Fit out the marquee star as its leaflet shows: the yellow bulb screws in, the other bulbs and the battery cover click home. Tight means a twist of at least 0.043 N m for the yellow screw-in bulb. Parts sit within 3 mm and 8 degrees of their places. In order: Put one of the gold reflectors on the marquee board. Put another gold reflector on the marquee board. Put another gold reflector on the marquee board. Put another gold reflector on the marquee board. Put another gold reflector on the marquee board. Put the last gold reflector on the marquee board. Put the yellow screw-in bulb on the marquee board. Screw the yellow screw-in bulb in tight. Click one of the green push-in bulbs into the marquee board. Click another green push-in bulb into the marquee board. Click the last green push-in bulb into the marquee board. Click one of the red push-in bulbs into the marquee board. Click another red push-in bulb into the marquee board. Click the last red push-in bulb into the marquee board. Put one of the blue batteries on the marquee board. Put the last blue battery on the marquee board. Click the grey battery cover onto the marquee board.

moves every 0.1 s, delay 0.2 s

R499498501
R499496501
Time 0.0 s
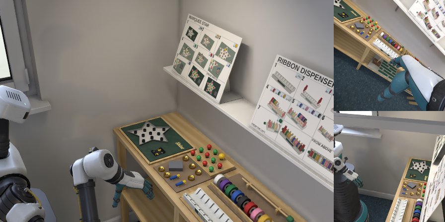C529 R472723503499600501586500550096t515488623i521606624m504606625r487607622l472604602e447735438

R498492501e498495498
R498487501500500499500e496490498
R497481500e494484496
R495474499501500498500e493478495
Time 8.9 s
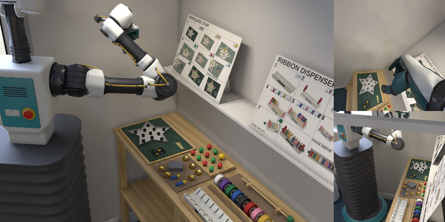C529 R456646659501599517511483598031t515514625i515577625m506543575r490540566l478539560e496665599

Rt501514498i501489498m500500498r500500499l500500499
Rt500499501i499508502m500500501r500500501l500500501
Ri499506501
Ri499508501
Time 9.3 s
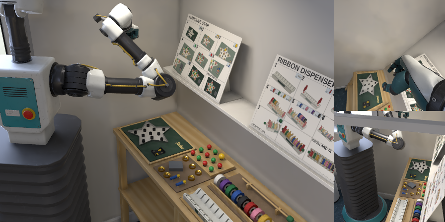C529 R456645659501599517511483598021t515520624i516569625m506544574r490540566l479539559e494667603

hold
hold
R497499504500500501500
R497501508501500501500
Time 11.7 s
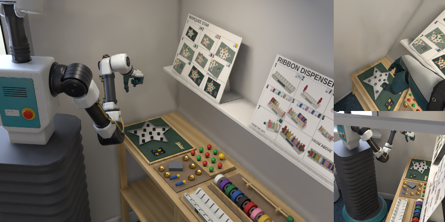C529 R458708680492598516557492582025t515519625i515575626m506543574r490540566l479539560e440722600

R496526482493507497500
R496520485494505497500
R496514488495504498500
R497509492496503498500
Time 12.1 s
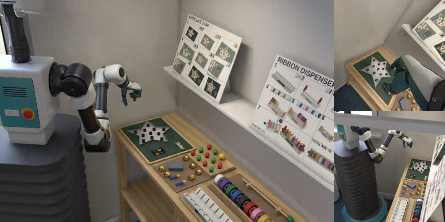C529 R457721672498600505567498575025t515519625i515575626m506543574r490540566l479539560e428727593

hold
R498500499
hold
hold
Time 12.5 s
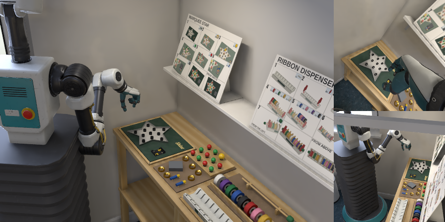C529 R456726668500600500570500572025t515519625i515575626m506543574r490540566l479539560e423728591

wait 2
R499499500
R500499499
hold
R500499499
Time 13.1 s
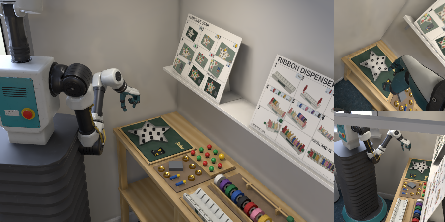C529 R456726668500600500570500572025t515519625i515575626m506543574r490540566l479539560e422728591

hold
hold
hold
R511507495
R524515490
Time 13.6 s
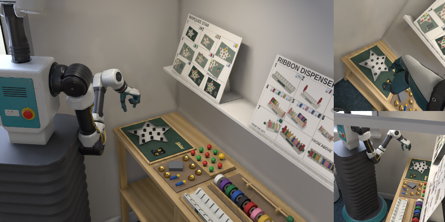C529 R456726668500600500570500572025t515519625i515575626m506543574r490540566l479539560e423728591

R539523485
R547527482
R551531480
R551532480501499500500
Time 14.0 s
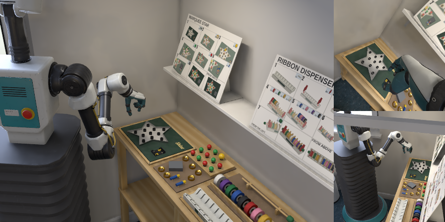C529 R465732665500600500570500572025t515519625i515575626m506543574r490540566l479539560e439727581

R551533480
R554534480
R554534480500499500500
R553532481500498500500
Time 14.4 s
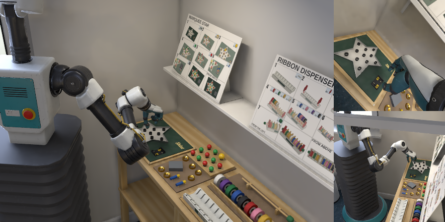C529 R486745657500600500569500572025t515519625i515575626m506543574r490540566l479539560e473709559

R542525485500493500500
R528517490500486500500
R519512493500477500500
R519512493500471500500
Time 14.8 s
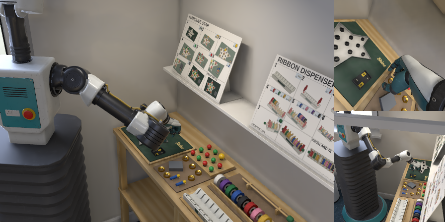C529 R507758649500600500567500574025t515519625i515575626m506543574r490540566l479539560e489687552

R519512492500471500500
R516508494501477500500
R511505496501483500500
R509504497500485500500
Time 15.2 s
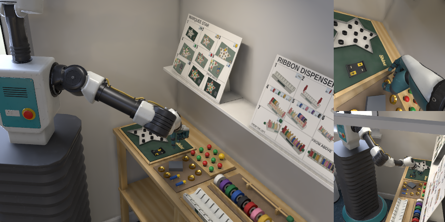C529 R515764646500600499537501593025t515519625i515575626m506543574r490540566l479539560e494676554

R509505497500485500500
R510505496500485499500
R509505495500485499500
R507507496499485500500
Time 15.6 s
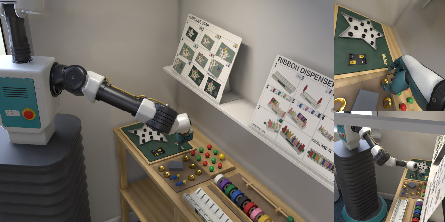C529 R520767645499600500515500599025t515519625i515575626m506543574r490540566l479539560e495675556

R505509497499484500500
R503510498500483500500
R503510498500483500500
R502511499500483500500
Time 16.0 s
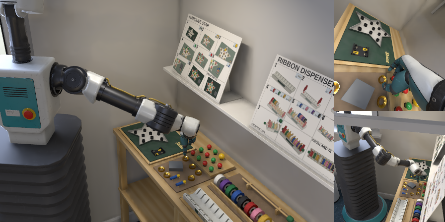C529 R524770643500600500495500600025t515519625i515575626m506543574r490540566l479539560e495677560

R499511500500484500500
R498506501500490500500
R498501500
hold
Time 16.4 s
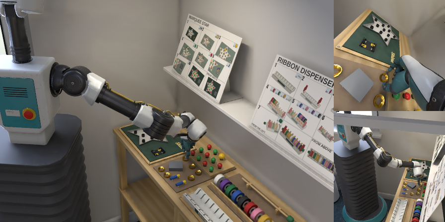C529 R525775643500600500472500596025t515519625i515575626m506543574r490540566l479539560e492687565

hold
R501500502
R502503504499499499500
R501505504
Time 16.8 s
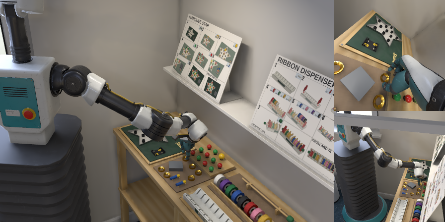C529 R525776643500600500469500595025t515519625i515575626m506543574r490540566l479539560e491688566

R500507501
R499508500500500500500
R498507500
R498506500
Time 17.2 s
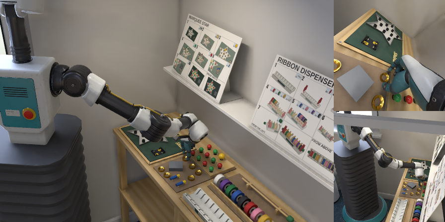C529 R526778644500600499468501595025t515519625i515575626m506543574r490540566l479539560e489692569

R499504500
hold
hold
hold
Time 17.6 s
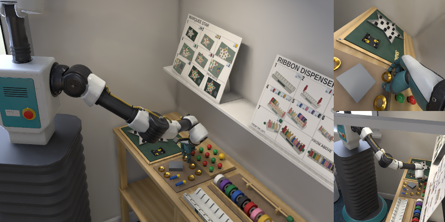C529 R526781644500600500468500595025t515519625i515575625m506543574r490540566l479539560e487694571

Rt500506500i500494500
Ri500490500
Ri500494500
Rt500506499i500493499
Rt500506499i501492499
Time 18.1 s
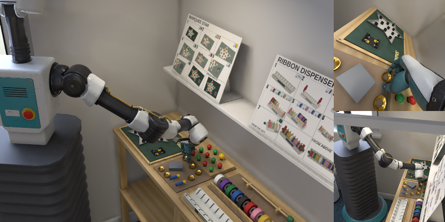C529 R526781644500600500468500595023t515521625i515574626m506543574r490540566l479539560e487694572

Rt500505500
Rt500503500
Ri501494499
Rt500506498i501489497m500500497r500500497l500500498
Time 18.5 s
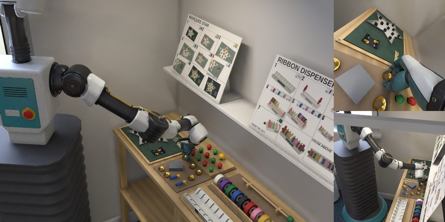C529 R525781645500600501468499595016t515527624i515572626m506543574r490540566l479539560e487694572

Rl501500497
Rt500507498i501487497m500500497r500500497
Rm500500497r500500497l501501497
Rm500500497r500500497
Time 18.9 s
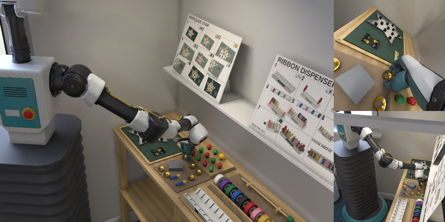C529 R525781645500600501468499595015t515528624i515572626m506543572r490540564l479539558e487694572

Rm500500497r500500497l500500498
Rm500500497r500500497l500500498
hold
R500498497m500500497r500501498l500501498
R500493497
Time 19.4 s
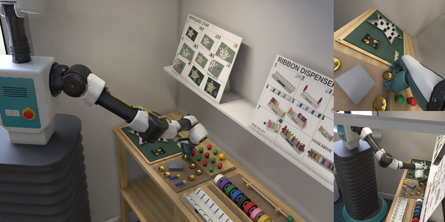C529 R525781645500600501468499595014t515528624i515571625m506543567r490540559l479540554e487694572

R498484500
R493474507t501508498m500501498r499501498l500501498
R482474519
R467484535
